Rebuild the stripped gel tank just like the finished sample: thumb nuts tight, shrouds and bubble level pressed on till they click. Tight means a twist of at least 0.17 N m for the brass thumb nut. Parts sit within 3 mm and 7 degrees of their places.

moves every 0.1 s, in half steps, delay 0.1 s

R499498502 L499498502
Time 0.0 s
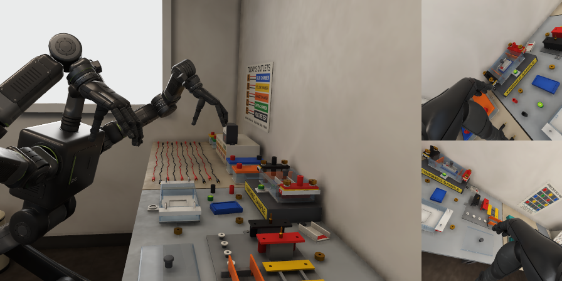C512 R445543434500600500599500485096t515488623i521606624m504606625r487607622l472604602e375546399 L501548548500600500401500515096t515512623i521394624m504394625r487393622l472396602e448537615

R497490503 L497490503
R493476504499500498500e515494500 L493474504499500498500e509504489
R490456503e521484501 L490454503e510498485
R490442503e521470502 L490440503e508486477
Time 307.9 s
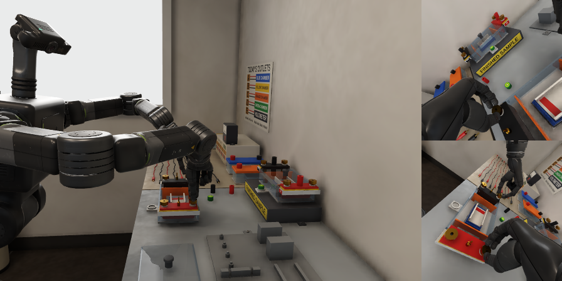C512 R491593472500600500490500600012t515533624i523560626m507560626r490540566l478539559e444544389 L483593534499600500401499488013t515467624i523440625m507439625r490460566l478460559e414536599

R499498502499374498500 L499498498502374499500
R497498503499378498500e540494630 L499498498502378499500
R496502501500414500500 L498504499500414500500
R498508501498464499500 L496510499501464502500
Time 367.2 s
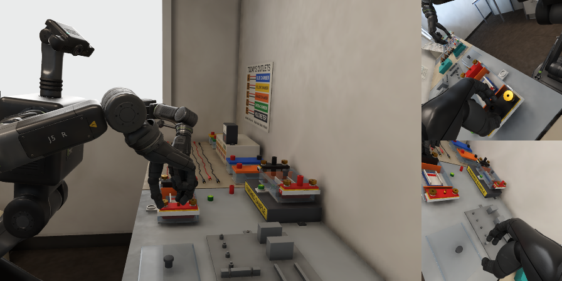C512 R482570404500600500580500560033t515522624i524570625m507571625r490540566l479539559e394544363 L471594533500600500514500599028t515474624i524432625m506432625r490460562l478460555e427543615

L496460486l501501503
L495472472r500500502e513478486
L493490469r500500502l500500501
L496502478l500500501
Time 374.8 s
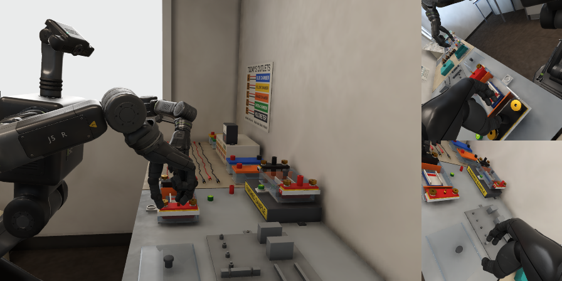C512 R482570404500600500580500560033t515522624i524570625m507571625r490540566l479539559e394544363 L471588528500600500513500599028t515475625i524432625m506431625r490460566l479461559e429540612

L496514501
L496518501
L496528501
L496532501
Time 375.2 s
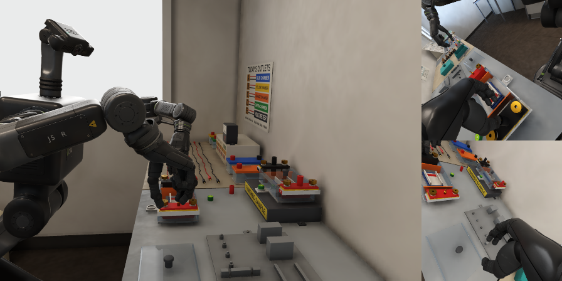C512 R481569404500600500580500560033t515522624i524570625m507571625r490540566l479539559e394544363 L470590527500600500513500599028t514474624i524432625m506431625r490460566l479461559e430540612

L497532503t503500500
L497534505
L495532505t504500501
L495532504
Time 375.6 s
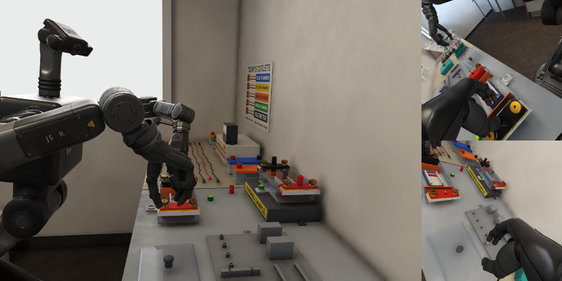C512 R481569404500600500580500560033t515522624i524570625m507571625r490540566l479539559e394544363 L470590527502600501512498599028t513475623i524432625m506431625r490460566l479461559e430540612

L499532502t505500502
L503532503t506500502
L507532504
L507532502t506500501
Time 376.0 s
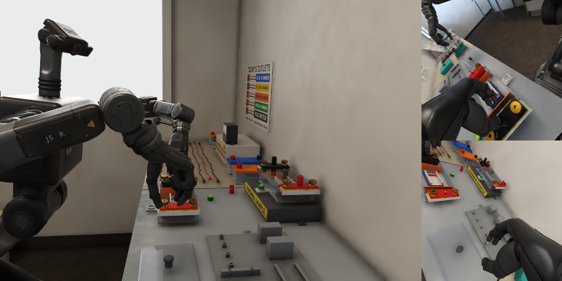C512 R481569404500600500580500560033t515522624i524570625m507571625r490540566l479539559e394544363 L470590527502600502512498599028t514475624i524432625m506431625r490460566l479461559e430540612

L502534499t505500501
L496534501
L490534503
L487534506t503499501
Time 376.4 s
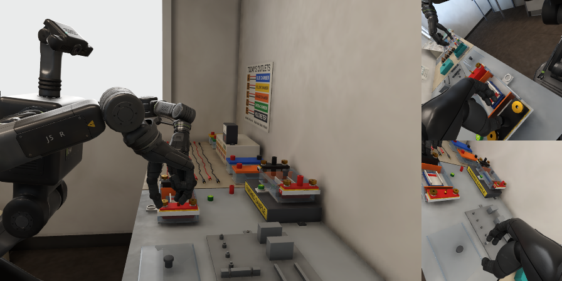C512 R481569404500600500580500560033t515522624i524570625m507571625r490540566l479539559e394544363 L471590526502600502512498599029t516476624i524432625m506431625r490460566l479461559e431540611

L490534509
L497534511t505498501
L505534509t507499501
L505524505
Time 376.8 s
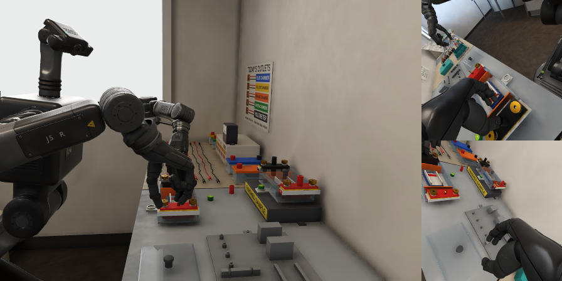C512 R481569404500600500580500560033t515522624i524570625m507571625r490540566l479539559e394544363 L470590527503600502512498599027t513474624i524432625m506431625r490460566l479461559e430540612

L502508501
L499498502t506501501e500498500
L497490505t505502501e497494503
L496486518e490494509
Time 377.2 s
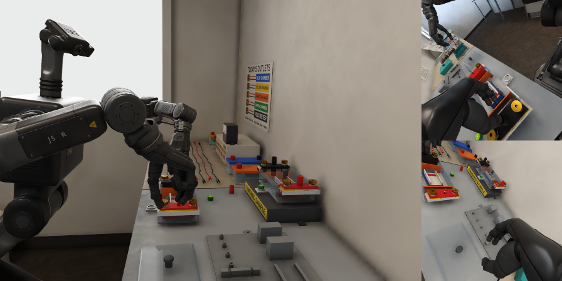C512 R482570404500600500580500560033t515522624i524570625m507571625r490540566l479539559e394544363 L471590527501600501513499599026t517473625i524432625m506431625r490460566l479461559e430540612

L499490534t501502500e482500517
L500496537t496501499
L501500525t495500499
hold
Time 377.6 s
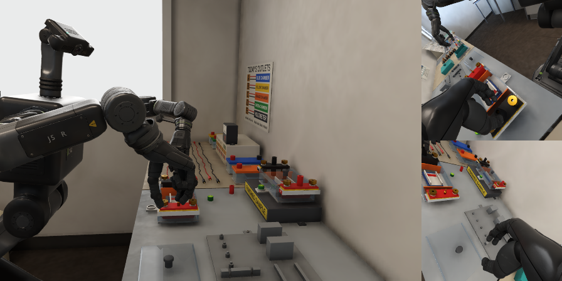C512 R481569404500600500580500560033t515522624i524570625m507571625r490540566l479539559e394544363 L471588532500600500513500599028t518475625i524432625m506431625r490460566l479461559e427540614

hold
hold
L498516501t500497500i499503500m500502500
L498530501t500492500i499505500m500508500
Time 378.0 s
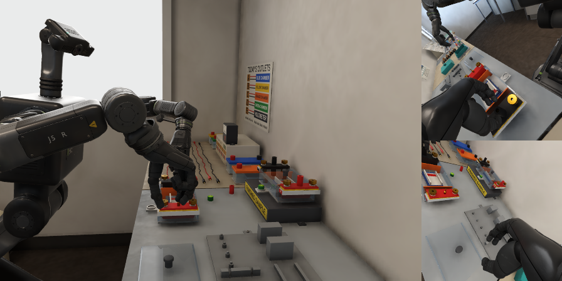C512 R482570404500600500580500560033t515522624i524570625m507571625r490540566l479539559e394544363 L471588533500600500513500599028t515475624i524432625m506431625r490460566l479461559e427540615

L498530501t500495500m500510500
Lt500496500i500505500m500505500
L499502502t500496500i500505500m500504500
Lm500501500
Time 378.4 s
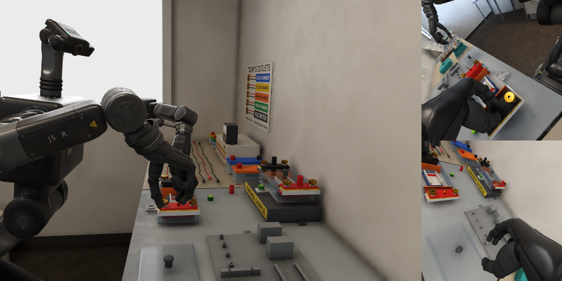C512 R482569404500600500580500560033t515522624i524570625m507571625r490540566l479539559e394544363 L471593532500600500513500599015t515469624i523438625m506440625r490460566l479461559e427542614

Lt500498499i500500499
Lt500497499i500501499m500502499r500499498l500500498
Lt500495498i500503499m500504498r500500497
Lt500495499m500504499l500500497
Lr500500497
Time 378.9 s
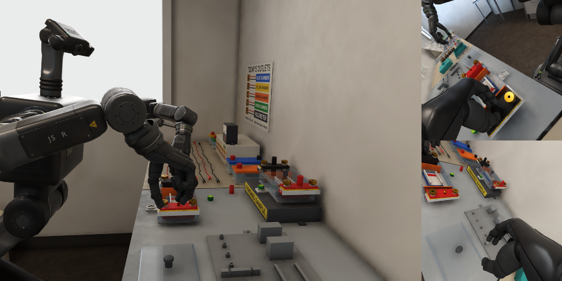C512 R482570404500600500580500560033t515522624i524570625m507571625r490540566l479539559e394544363 L471593533500600500513500599012t515467624i524440625m506440625r490460564l479461558e427542615

Ll500499498
L499494502
L499490502
L499486502
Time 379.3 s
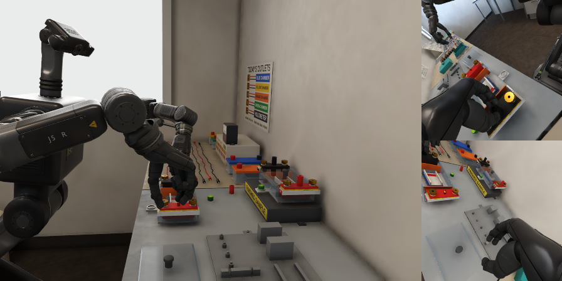C512 R482570404500600500580500560033t515522624i524570625m507571625r490540566l479539559e394544363 L471593533500600500513500599012t515467624i524440625m506440626r490460561l479460556e427542615

L498484501
L498482501
L498486501
Lr499499499l500500499
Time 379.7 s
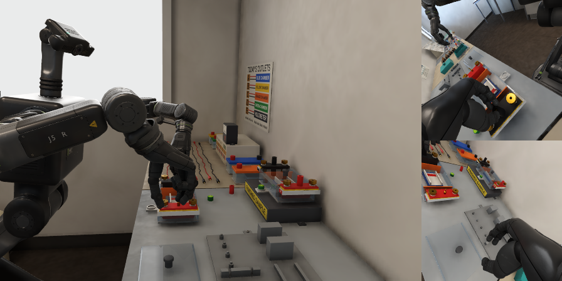C512 R482569404500600500580500560033t515522624i524570625m507571625r490540566l479539559e394544363 L471590533500600500513500599007t515464624i524442625m506442625r490460561l479460555e427541615

hold
hold
L512484505500496500500t500501500i500499500m500499500l501500500
L529472509500492500500t500506501i500494501m500494501r500500502l501500502
L564480514499482498500t500512501i500489501m500488501r500501505l500500502e516488483
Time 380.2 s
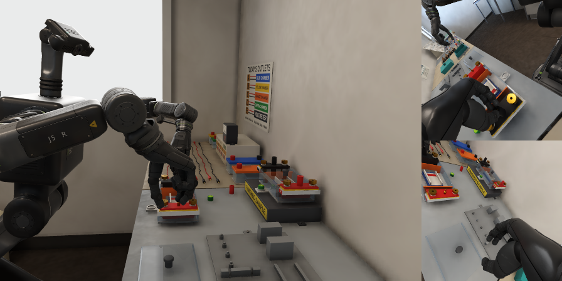C512 R482570404500600500580500560033t515522624i524570625m507571625r490540566l479539559e394544363 L471590533500600500513500599005t515463623i524442625m506444625r490459561l478460555e427541614

L592504518500474500500t500512501i500489501m500487501e524496475
L610522524500470500500m500491500l500500502e532506466
L617528526500468500500t500504500e536514459
L617530526499468498500r500500501e539516454
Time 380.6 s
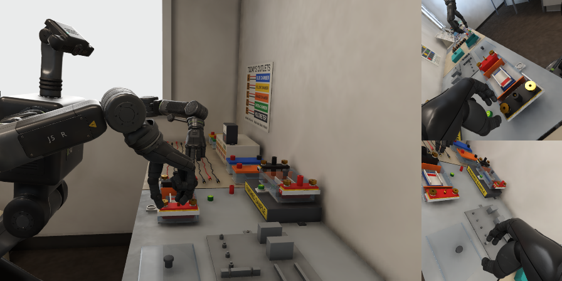C512 R482570404500600500580500560033t515522624i524570625m507571625r490540566l479539559e394544363 L487588536500600500497500600029t515475624i524431626m506430626r490460565l478460557e432540610

L616530524499468498500l500500501e540516448
L615530525499468498500e543518438
L608530522501470498500
L588534519501476498500
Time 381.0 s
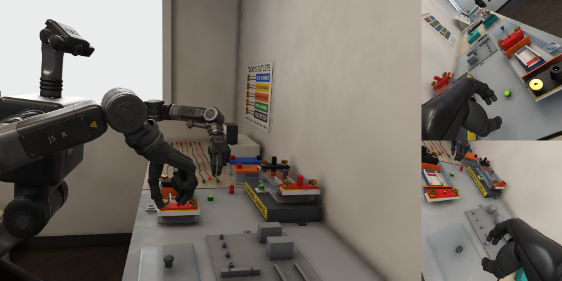C512 R482570404500600500580500560033t515522624i524570625m507571625r490540566l479539559e394544363 L510594540499600500476500597032t515476624i524430626m506429625r490460566l478460558e440543600

L564542516502482499500l501501501
L536542511
L516538504499496498500
L502522501
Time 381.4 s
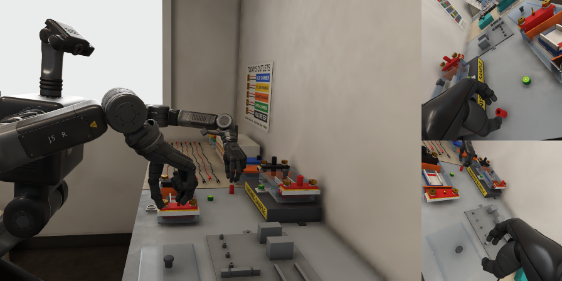C512 R482570404500600500580500560033t515522624i524570625m507571625r490540566l479539559e394544363 L524602543499600500464499593032t515476624i524430626m506429625r490460566l479461559e445548588

L498508501
hold
hold
L496516501t500497500i500504500m500503500
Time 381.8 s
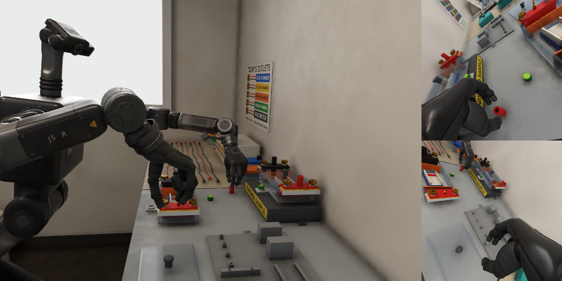C512 R482569404500600500580500560033t515522624i524570625m507571625r490540566l479539559e394543363 L525605543500600500464500593032t515476624i524430626m506429625r490460566l479461559e446550588

L497532503502498499500t500492500i500510500m500509500
L497532503t500488500i500512500m500512500
L498514501t500495499i500503499m500503499r500500499
L498502501t500501500i500503499m500502499r501500500
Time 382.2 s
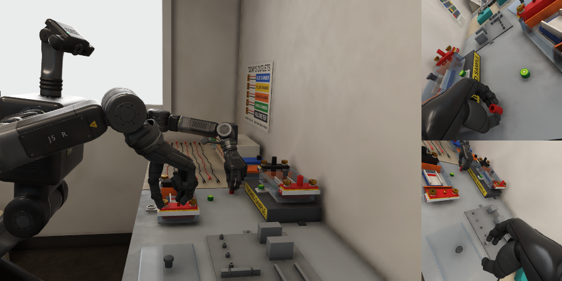C512 R482570404500600500580500560033t515522624i524570625m507571625r490540566l479539559e394544363 L525610543500600501463499593014t515468624i524440626m506438626r490460566l479461559e445552588

Lt500498499i500504499m500502499
Lt501491498i499508499m500507499r500500498l500500498
L498498501t501484495i498509497m500509497r500500497l501500497
Lt501486496i498507498m500507498
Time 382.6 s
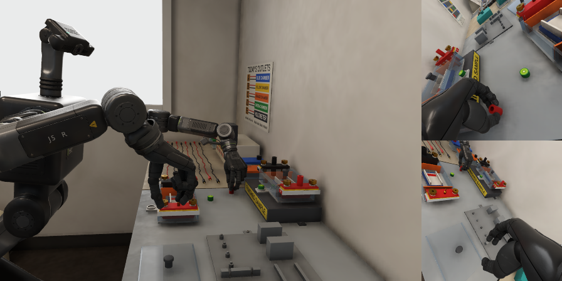C512 R482570404500600500580500560033t515522624i524570625m507571625r490540566l479539559e394543363 L525610543500600501463499593011t515468624i524442625m506440625r490460565l479461559e445553588

Lt501489497i499505498m499505498r500500497l501499497
Lr500500497
L498490501l500500498
L496474499t501488496i499506498r500500497l500500498
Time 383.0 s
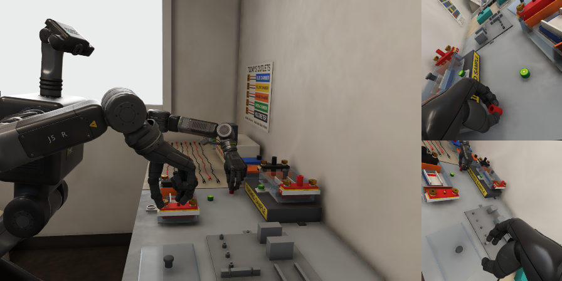C512 R482570404500600500580500560033t515522624i524570625m507571625r490540566l479539559e394543363 L525610543500600501463499593010t515467624i524443625m506441625r491460561l479460555e445553587

L485458483m500506497l500500498e498470515
L469448457t501487496i499507498r499500497l500499498
L452450430m500507497r499499498l500499498
L441454412
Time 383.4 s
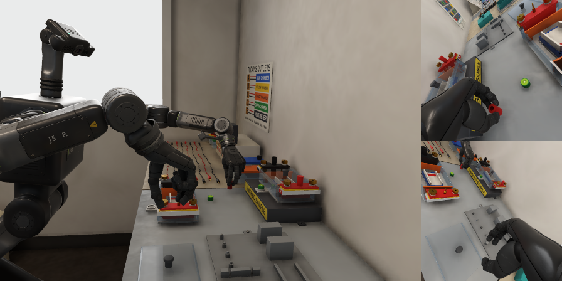C512 R482570404500600500580500560033t515522624i524570625m507571625r490540566l479539559e394544363 L523604539500600501463499593010t515466624i524443625m506441625r491460559l479460553e445548590

L436460403t502487496r500499499l500499499e497462505
L435462400i498507497r500499499l500499499e499458496
L435462400498500501500t502486496i498508497e505458486
L433462400r500499499e507460479
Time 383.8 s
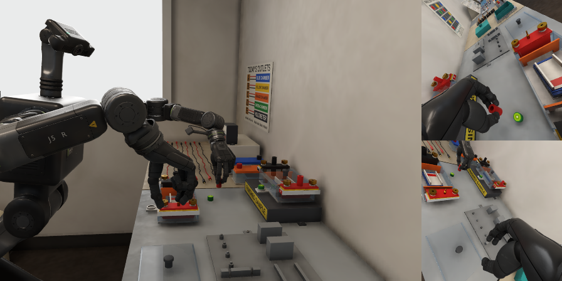C512 R482570404500600500580500560033t515522624i524570625m507571625r490540566l479539559e394544363 L510595519500600501463499593010t515466624i524443625m506441625r490459557l478459551e444541592

L433462400498498501500r500499499e509456471
L433462400t502485495m500507497
L433462400r500498499
L433464400
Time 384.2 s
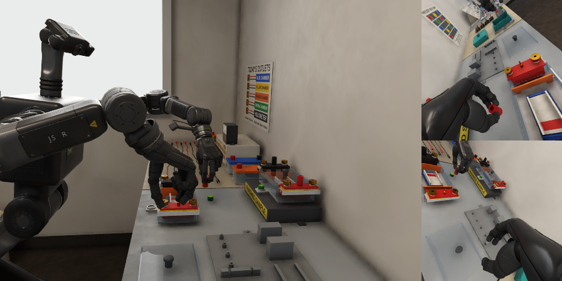C512 R482569404500600500580500560033t515522624i524570625m507571625r490540566l479539559e394544363 L497588499500600500462500593009t515466624i524443625m506441625r490458556l478458551e445532587

L433462400e512452437
L436462401e509452433
L441472412e506460438
L451490428e506474440
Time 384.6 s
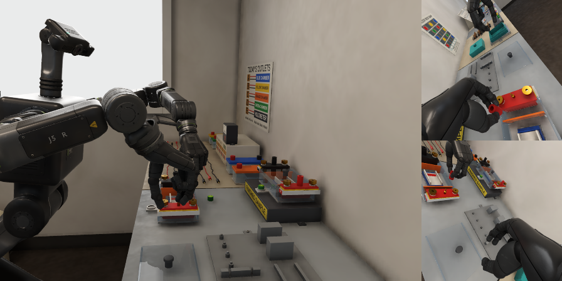C512 R482570404500600500580500560033t515522624i524570625m507571625r490540566l479539559e394544363 L485582480500600501462500593009t515466624i524443625m506441625r490457556l478458551e447523576

L466510451
L481524474
L492526494
hold
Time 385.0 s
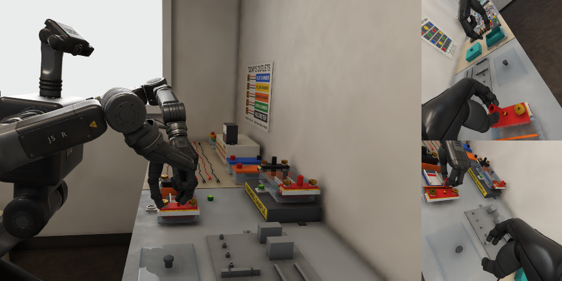C512 R482570404500600500580500560033t515522624i524570625m507571625r490540566l479539559e394544363 L479584471500600501462499593009t515466624i524443625m506441625r490457556l478458551e448520568

hold
L499498502
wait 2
L499500502496498499500
L499504504494498500500
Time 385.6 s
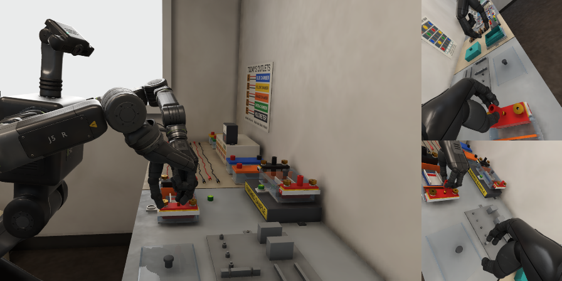C512 R482570404500600500580500560033t515522624i524570625m507571625r490540566l479539559e394544363 L479586471500600500462500593009t515466624i524443625m506441625r490457556l478458551e449521568

L497510505
L497514503
L496520501
L498526501
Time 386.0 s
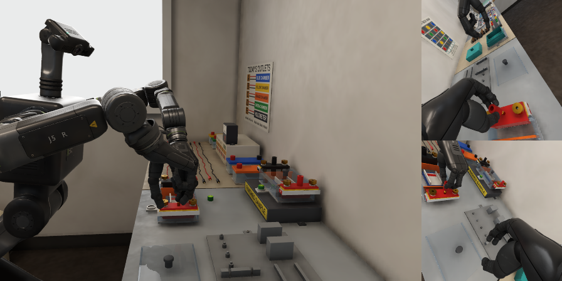C512 R482570404500600500580500560033t515522624i524570625m507571625r490540566l479539559e394544363 L479588471500600498461502592009t515466624i524443625m506441625r490457556l478458551e449523569

L498528501t503485495i498509497
L499524502
L497514503499500498500
L496506501
